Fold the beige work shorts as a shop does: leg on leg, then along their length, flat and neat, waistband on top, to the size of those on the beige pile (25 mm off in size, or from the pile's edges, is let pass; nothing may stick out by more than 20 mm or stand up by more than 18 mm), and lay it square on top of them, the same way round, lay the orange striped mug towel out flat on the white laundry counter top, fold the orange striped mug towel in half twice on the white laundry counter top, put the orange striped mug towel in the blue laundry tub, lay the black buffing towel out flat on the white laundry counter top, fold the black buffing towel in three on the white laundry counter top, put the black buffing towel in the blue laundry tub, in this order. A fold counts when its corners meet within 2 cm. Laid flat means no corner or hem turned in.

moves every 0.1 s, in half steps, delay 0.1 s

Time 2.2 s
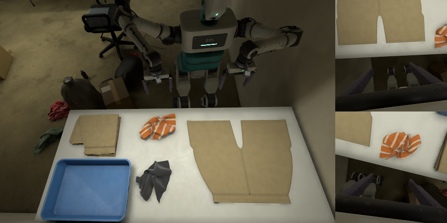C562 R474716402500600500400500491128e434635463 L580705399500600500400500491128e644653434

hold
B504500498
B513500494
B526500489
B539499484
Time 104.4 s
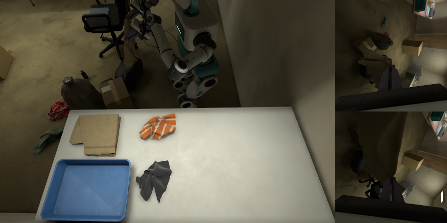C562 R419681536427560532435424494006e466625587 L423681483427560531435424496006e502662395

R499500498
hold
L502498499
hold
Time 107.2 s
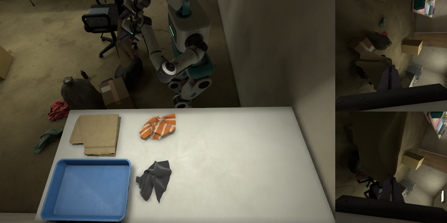C562 R405681533427560533436424495006e455625585 L408681481427560532436424497006e488662393

B560500499
B563500500
L500500500 B564500500
B562500499
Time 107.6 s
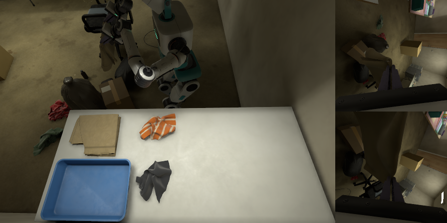C562 R378681527427560534435424495006e430625578 L381681474427560533435424497006e462662387

B557500499
B551500500
B544500500
B535500500
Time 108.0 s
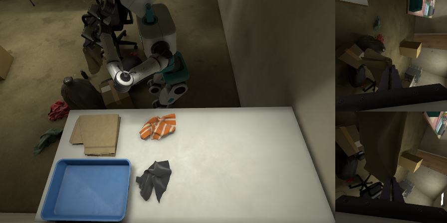C562 R354681521427560534435424496006e404625572 L357682468427560533435424497006e436662380

B524500500
B512500500
B503500502
B499500510
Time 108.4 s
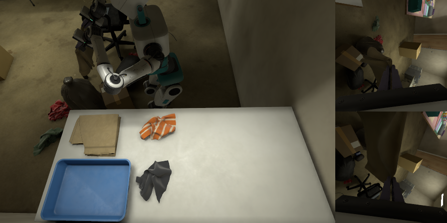C562 R345681519427560534435424496006e393625569 L348682466427560533435424497006e425662377

B499500521
L500500497 B500500532
R500500497 B501500542
R500500497 B501500551
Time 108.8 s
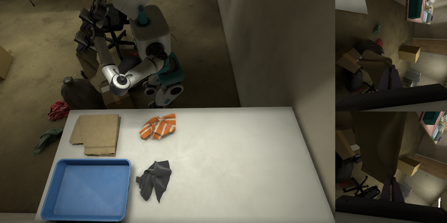C562 R344681510425560528436424491006e390625565 L352681457425560527436424492006e433662375

L502498499 B501500558
B500500565
L502498499 B500500571
R502498499 B500500574
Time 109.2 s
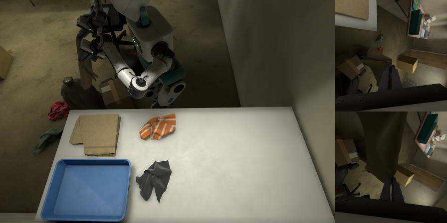C562 R344681486421560514439424479006e379625550 L361681436421560513438424480006e455662371

L502500499 B500500576
B500500577
B500500576
B500500573
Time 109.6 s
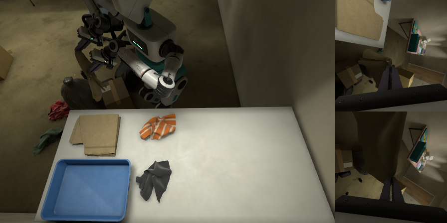C562 R350681460420560497444424467006e369625527 L377682415420560496444424468006e485662371

L500498500500498500500 B500500568
B500500563
B500500556
B500500548
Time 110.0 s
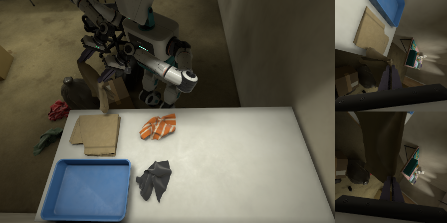C562 R362681433423560479454424455006e365625505 L399681395424560477453424455006e512662377

R498500501 L498500501 B500500538
B500500528
B500500517
R498500504 L498498501 B500500507
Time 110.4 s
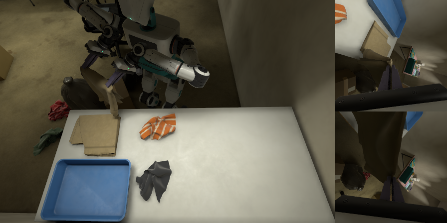C562 R369681422426560470459424450006e365625492 L410681389427560469458424451006e526662384

hold
R498498501
L500500500
hold
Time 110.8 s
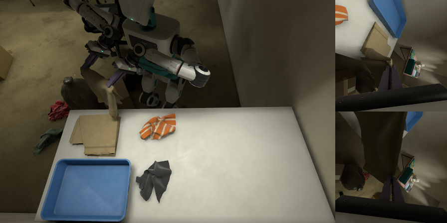C562 R369681422426560470459424450006e365625491 L410681388427560469458424450006e527662384

hold
hold
hold
hold
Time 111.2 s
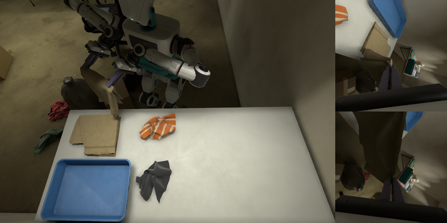C562 R369681422426560470459424450006e365625491 L410681388427560469458424450006e527662384

hold
hold
hold
hold
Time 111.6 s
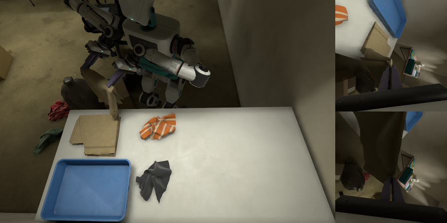C562 R369681422426560470459424450006e365625491 L410681388427560469458424450006e527662384

hold
hold
hold
hold
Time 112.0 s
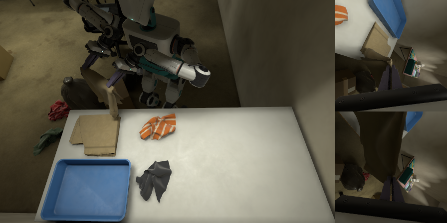C562 R369681422426560470459424450006e365625491 L410681388427560469458424450006e527662384

hold
hold
hold
hold
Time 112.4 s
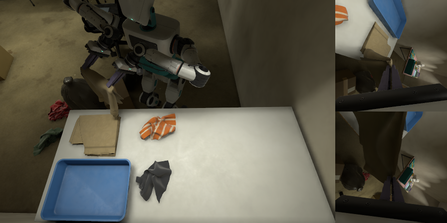C562 R370681422426560470459424450006e365625491 L410681388427560469458424450006e527662384

hold
hold
hold
hold
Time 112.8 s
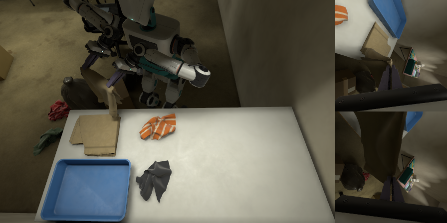C562 R370681422426560470459424450006e365625491 L410681388427560469458424450006e527662384

hold
hold
hold
hold
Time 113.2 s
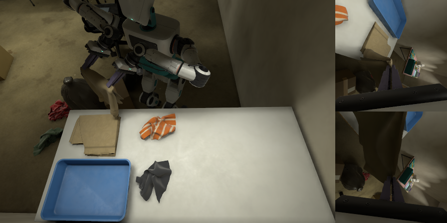C562 R370681422426560470459424450006e365625491 L410681388427560469458424450006e527662384

hold
hold
hold
hold
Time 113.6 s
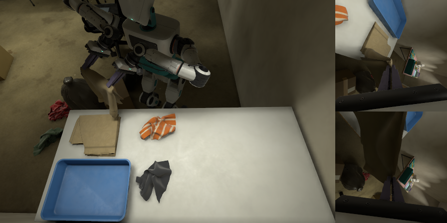C562 R370681422426560470459424450006e365625491 L410681388427560469458424450006e527662384

hold
R494500489498496501500 L498500494498496501500
R489500476498494501500 L496500485498494501500
R481500462498492501500 L494498475497490502500
R477500450497488502500 L493500468498488504500
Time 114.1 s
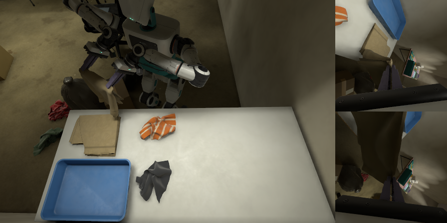C562 R368681418427559467461423449006e364626491 L410682386428560466460423450006e527662384

R476500448495486504500 L491500464498488504500
R478500447495486504500 L489500466497486502500
R479500446495486504500e489512496 L490500467495486504500
R478502447494486502500e490512497 L492498466495486504500
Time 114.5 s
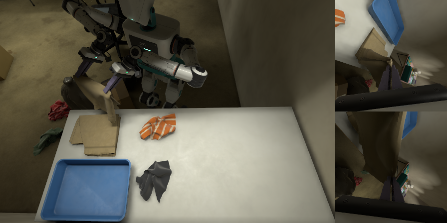C562 R363681408429557460466422448006e361630489 L408682379430558459466422448006e524662384

R479500446494486502500e488514497 L494500465497486502500
R479500446497486502500e487514492 L490500467495488504500
R479502446497486502500e488516491 L489500466495488504500
R482500446495486504500e490516493 L491500464497486502500
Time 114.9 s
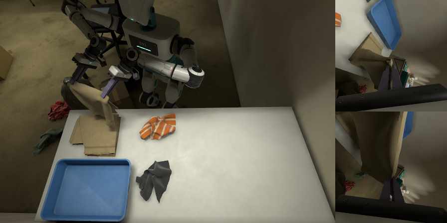C562 R357682394433555450473420447006e359633488 L405682371433555449473419448006e521662384

R482500446495486504500e490516490 L492502466497486502500
R482500446496488501500e492516489 L492500466497488502500
R482502446496488501500e493516488 L489502466497488502500
R482502446497488502500 L489502466497488502500
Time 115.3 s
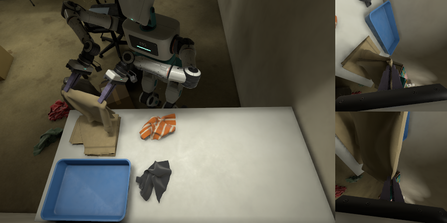C562 R353682382438553442479418447006e357636485 L403682363438553442479418447006e517662383

R482502446497488502500 L488502467497488502500
R482502446496488501500 L489502468498488501500
R484502445496488501500 L490502467498488501500
R484502445497486502500 L489502466496488501500
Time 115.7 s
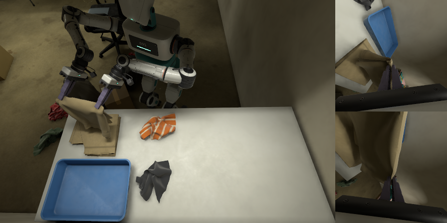C562 R349683370443552436484417447006e356640481 L400683356443552436485417446006e511662383

R485502444497486502500e503514480 L491504464496488501500
R487502445497488500500 L489502466497488502500
R489502446497488500500 L491502464497488502500
R489502446496488501500 L492504463497488502500
